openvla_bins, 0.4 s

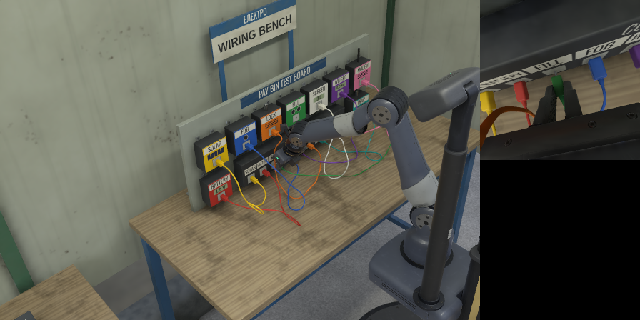R 150 23 1963, -24 49 84, 77 -43 47, 14. Base. Camera 1242, -8 -81 -58

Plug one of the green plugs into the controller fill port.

120 122 136 131 126 131 0 128 128 128
